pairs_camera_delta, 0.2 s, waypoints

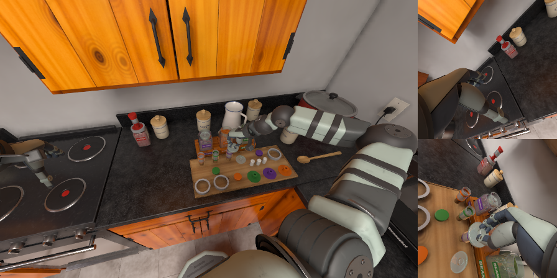R 114 30 677, 0 68 73, -77 -47 43, 10, tips 12 27 104, 20 49 106, 5 50 105, -9 35 48. L -389 72 367, 0 68 73, 43 66 -62, 81, tips 13 10 103, 18 -89 104, 3 -89 105, -11 -90 102. Base. Camera 668, 0 -68 -73

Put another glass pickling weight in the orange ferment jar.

R: position x=-5 y=-28 z=+7 rotation rx=+0.0 ry=+6.2 rz=+6.6 grip=-10 thumb thumb_x=+2 thumb_y=+15 thumb_z=-6 index index_x=-1 index_y=-8 index_z=-3 middle middle_x=+0 middle_y=-7 middle_z=-3 ring ring_x=+0 ring_y=+1 ring_z=-1 | L: position x=+0 y=+0 z=+0 rotation rx=+0.1 ry=+0.0 rz=+0.0 | base forward=+0 left=+0 turn_left=+0.0
